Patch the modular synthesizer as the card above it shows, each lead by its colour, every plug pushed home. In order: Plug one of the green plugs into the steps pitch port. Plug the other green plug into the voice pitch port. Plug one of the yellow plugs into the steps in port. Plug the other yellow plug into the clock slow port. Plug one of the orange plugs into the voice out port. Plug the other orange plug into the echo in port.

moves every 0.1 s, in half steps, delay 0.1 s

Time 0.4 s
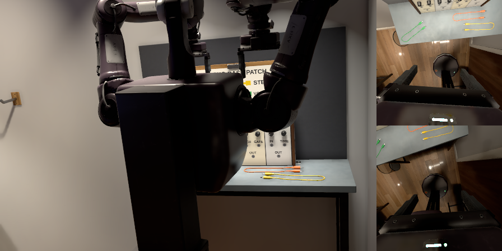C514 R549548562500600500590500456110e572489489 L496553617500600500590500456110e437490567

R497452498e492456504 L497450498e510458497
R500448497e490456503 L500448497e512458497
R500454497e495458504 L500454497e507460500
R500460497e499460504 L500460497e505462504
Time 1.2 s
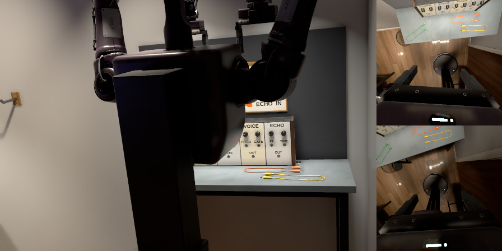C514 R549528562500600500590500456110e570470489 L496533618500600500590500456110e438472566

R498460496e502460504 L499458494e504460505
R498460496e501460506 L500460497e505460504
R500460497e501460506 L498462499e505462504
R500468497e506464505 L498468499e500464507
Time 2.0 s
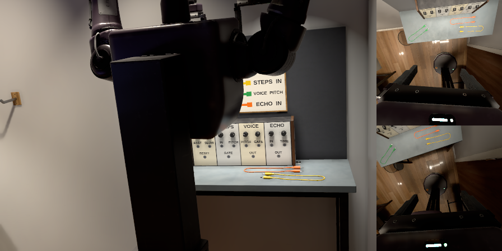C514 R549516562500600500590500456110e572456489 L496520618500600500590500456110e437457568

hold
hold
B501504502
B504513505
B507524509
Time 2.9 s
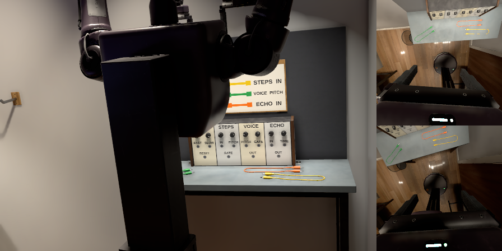C514 R536516574500600500591500459110e560456503 L481520628500600500591500459110e423457576

B516556523
B516556523
B515555522
B515552521
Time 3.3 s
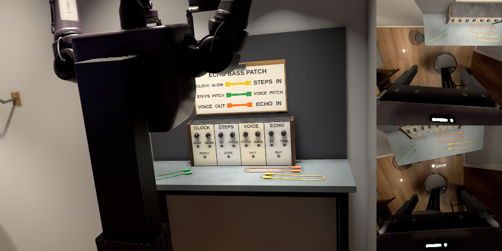C514 R510516595500600500594500466110e541456525 L451520645500600500594500466110e398457588

R500500497 B514547520
B512540517
B509532513
B506522509
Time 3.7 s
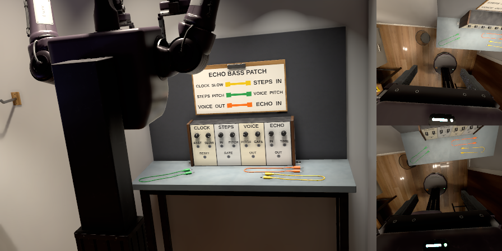C514 R486516612500600500596500472110e523456543 L425521658500600500596499472110e376457598

B503511504
hold
hold
hold
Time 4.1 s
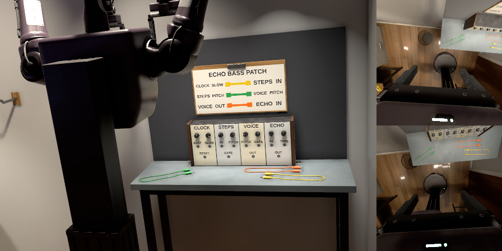C514 R480516616500600500596500473110e517456548 L418520660500600500596500473110e370457600

hold
hold
hold
hold
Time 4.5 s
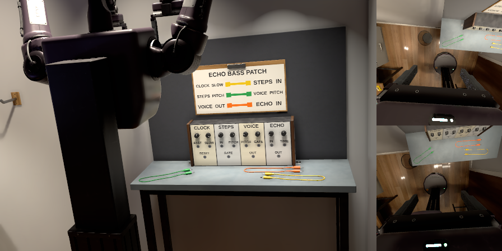C514 R482516615500600500596500473110e517456548 L419520660500600500596500473110e370457600

hold
hold
hold
R506516505503498500460
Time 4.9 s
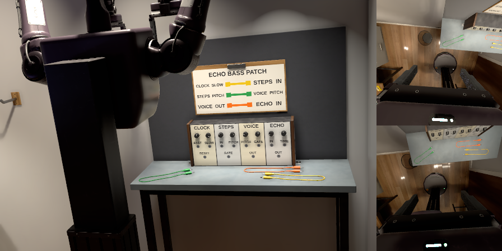C514 R481516616500600500596500473110e517456548 L418520660500600500596500473110e370457600

R513536512508494499460
R524564522512488497460
R533586529518486496500e562538513
R534596532521486498460e568548519
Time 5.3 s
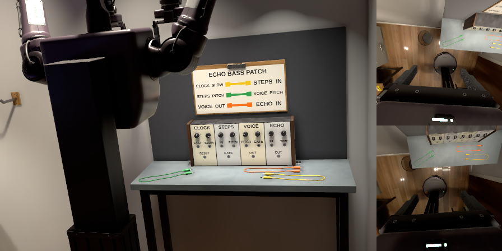C514 R484524619501600505598500478102e525460550 L418520660500600500596500473110e370457600

R532596531521486498460e567554526
R531596532521488498460e557554526
R530594534521490498462e552560527
R527596534520492497500e546560528
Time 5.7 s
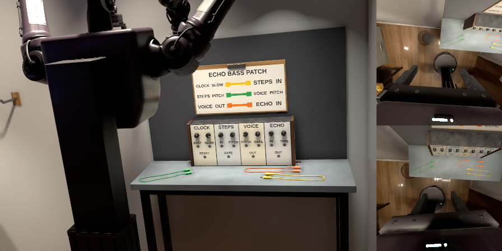C514 R492546626502598521599501488051e539471554 L419520660500600500596500473110e369457600

R527596534520494497500e541562529
R524596535521496498500e539568531
R523598536521498498500e539580535
R521598535518500498500e533588536
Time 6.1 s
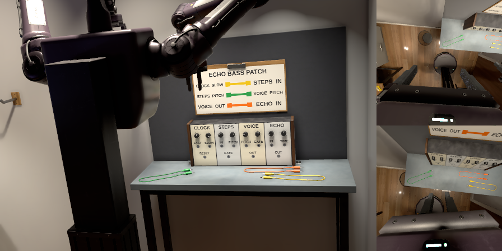C514 R498568635502594535600501493028e548485561 L418520660500600500596500473110e370457600

R519598536518504498500e523580534
R515598538517508497500e512574538
R510598537517512497500e503570544
R503598537517518497500e493576554
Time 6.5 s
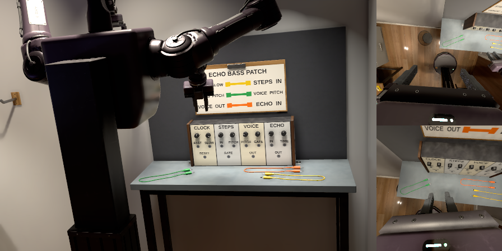C514 R502590643504588547600501490028e554503568 L419520660500600500596500473110e370457600

R499596539515524496500e484582560
R493592537512530497500e471584571
R485584534511534495500e459590571
R481572530508536496500e449594564
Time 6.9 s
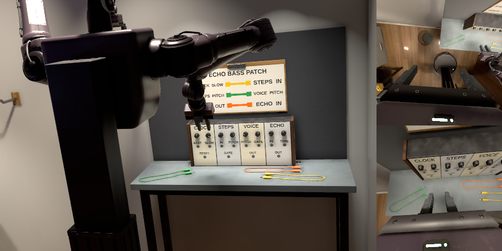C514 R502612652515583554596500472028e551520581 L419520660500600500596500473110e370457600

R477562525507538497500e443600552
R473546520504534498500e445608532
R472538515503532500500e447628506
R473532513502532501500e436640486
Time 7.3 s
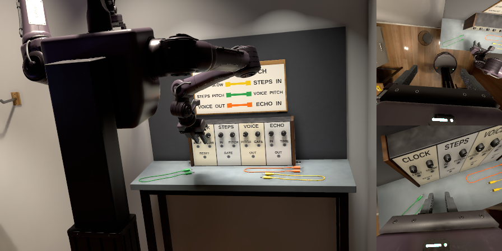C514 R498626658532580551585500447028e539542591 L418520660500600500596500473110e369457600

R475532511500534500500e416638479
R474532509500536500500e404612483
R471532509499536502500e403578491
R467524508499538502500e401560493
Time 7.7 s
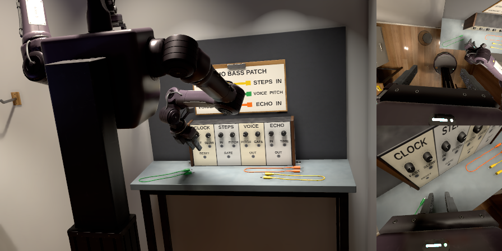C514 R492633661544580541568501427028e522571588 L418520660500600500596500473110e369457600

R465518504499538502500e410544495
R464518501498538503500e430522501
R466518503499536504500e447504511
R469522502502534504500e460494518
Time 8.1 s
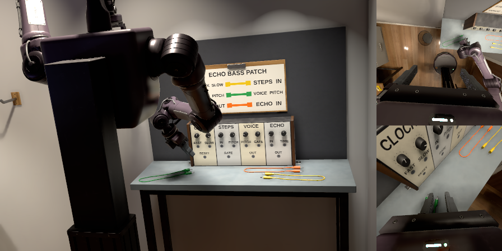C514 R485639663552582524544499410028e502581586 L418520660500600500596500473110e369457600

R470526503502532504500e467490518
R479526502499524504500e476488517
R487524501500512503500e488490513
R496518499502506501500e497494508
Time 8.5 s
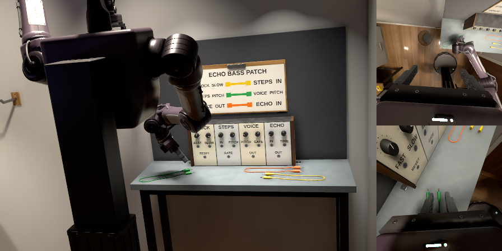C514 R479646663554584511521499402028e494580589 L418520660500600500596500473110e370457600

R500508497502502501500e499496504
hold
hold
hold
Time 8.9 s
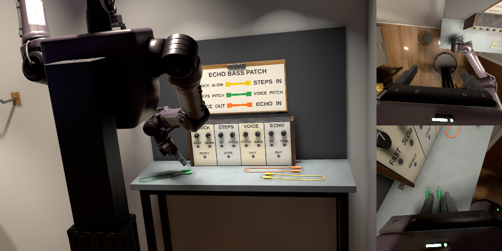C514 R478648664554584510518500402028e494580590 L418520660500600500596500473110e369457600

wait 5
R501496496
hold
hold
R502498497
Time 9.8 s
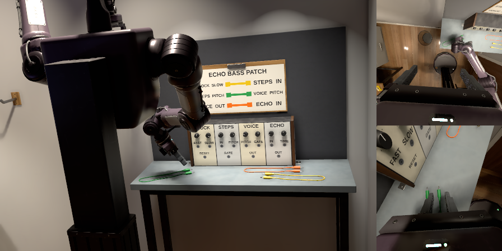C514 R478648663553584510519500402028e494580589 L418520660500600500596500473110e370457600

hold
R502502497
R506522499
R509542501e503494507
R510546503e500498503
R512542501e498498503
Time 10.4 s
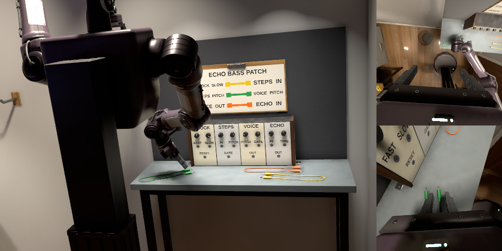C514 R479653664554584510518500402028e494580590 L418520660500600500596500473110e370457600

R508528499e496498502
R504514498e497498500
hold
R501500498
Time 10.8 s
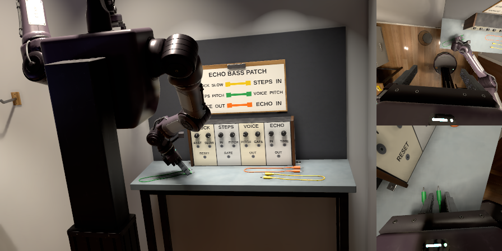C514 R481660664554584510519500402028e494580590 L418520660500600500596500473110e369457600

hold
R501498498500500500472
hold
R501498496
hold
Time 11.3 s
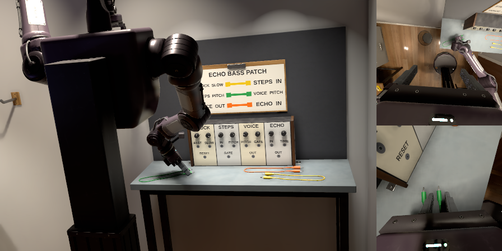C514 R481661665554584510519500402027e494580590 L418520660500600500596500473110e369457600

hold
hold
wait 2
R497486498
R495472496500498500500
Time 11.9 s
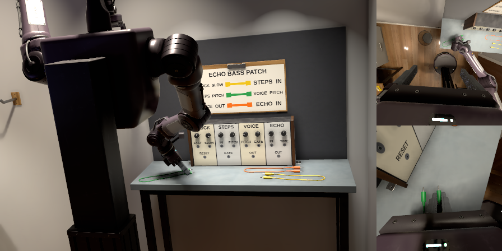C514 R481660664554584510519500402010e494580590 L418520660500600500596500473110e369457600

R496464495500490500500
R505460494500480500500
R522456494500472500500
R539456494500468500500
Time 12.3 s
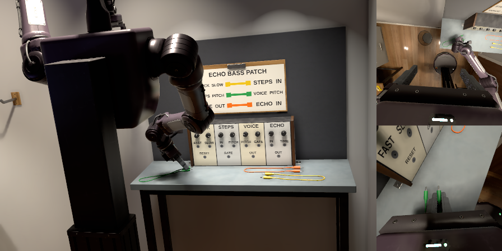C514 R480653664553584514527500404010e498582587 L418520660500600500596500473110e369457600

R552462493500468500500
R557470492500468500500
R557474492500466500500
R557476492500466500500
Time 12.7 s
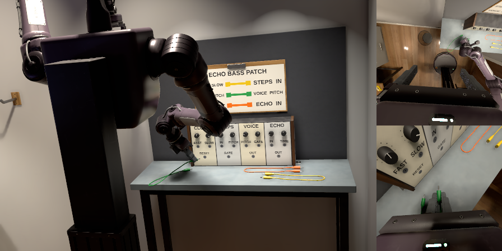C514 R490645663547584527550500413010e513583579 L418520660500600500596500473110e369457600

R560478492500466500500e577464482
R560480492500466500500
R560482489500468500500
R560484489500468500500
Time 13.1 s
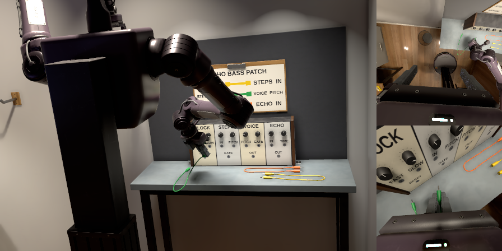C514 R504640661538584539571500430010e531576573 L418520660500600500596500473110e369457600

R560484492500466500500
R561486494499466502500
R561490497499466502500
R559492503500468500500
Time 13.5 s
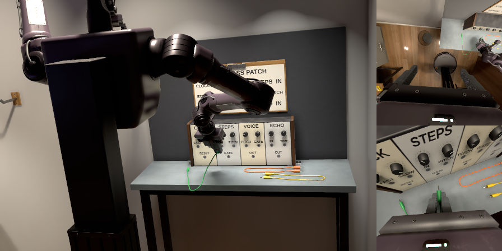C514 R517637660527584547587500450010e547564565 L419520660500600500596500473110e369457600

R552498513501470498500
R541504522500476500500
R523506519500486500500
R507502515e498496513
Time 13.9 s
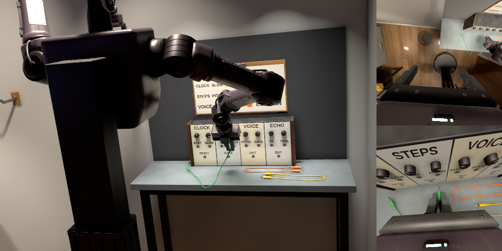C514 R529637662516584552596500471010e552558560 L419520660500600500596500473110e370457600

R500500507
hold
hold
hold
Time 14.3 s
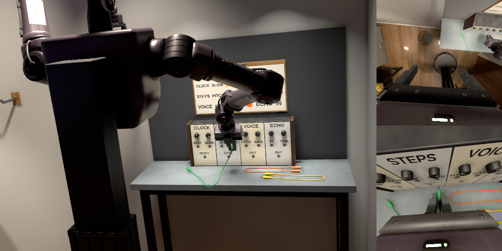C514 R531638665515584552596500473010e552557561 L419520660500600500596500473110e370457600

hold
hold
hold
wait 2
R496498499
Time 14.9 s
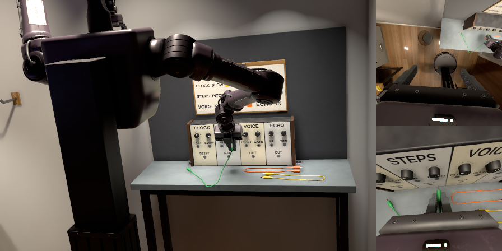C514 R531638665515584552596500473010e552557561 L419520660500600500596500473110e370457600

hold
hold
hold
R497496510
R498496520500498500500
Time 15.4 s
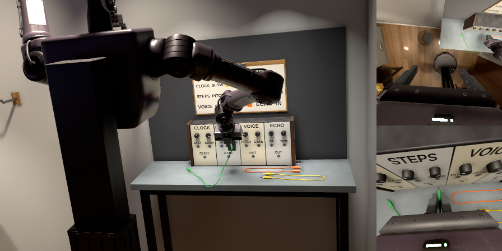C514 R530638665515584552596500473010e552557561 L419520660500600500596500473110e370457600

R500498520
R502498514
R502498511
R502498511
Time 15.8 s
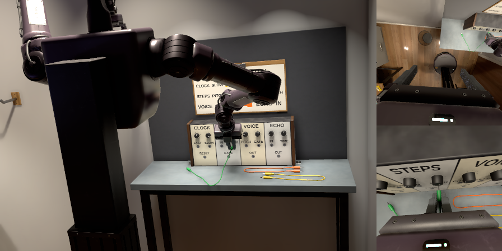C514 R531638669514584552596500474010e551558564 L419520660500600500596500473110e370457600

R503498517
R502496521
R503496527504500501500
R504494532506500499500
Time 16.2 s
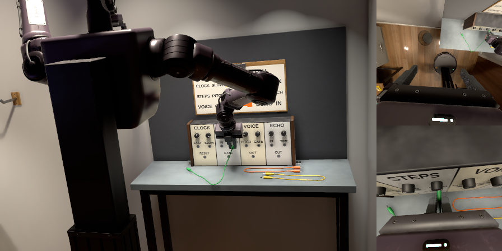C514 R532638671514585551596500474010e549558567 L419520660500600500596500473110e370457600

R505494531
hold
R504494522507500500500
hold
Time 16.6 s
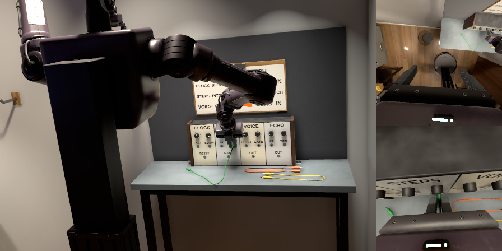C514 R532638673514585551597499474010e548559568 L419520659500600500596500473110e370457600

hold
R499494509504502501500
R496496499502502501511
R495496496
